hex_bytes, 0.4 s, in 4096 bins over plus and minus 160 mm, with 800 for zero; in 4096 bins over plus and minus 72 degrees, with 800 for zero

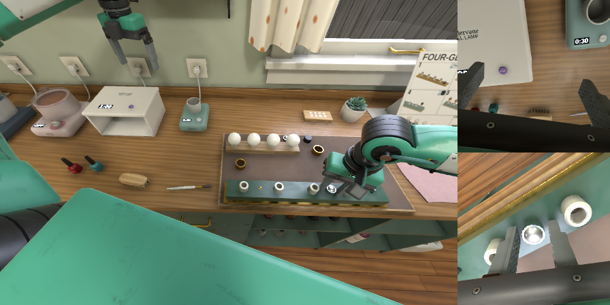R 293 447 216, 0 100 0, -92 0 40, 33. L -282 249 549, 0 100 0, 95 0 -32, 110. Base. Camera 1367, 0 79 61, 100 0 0

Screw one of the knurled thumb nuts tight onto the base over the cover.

8028048068007FA7C1FF5800800800800800800000800800800
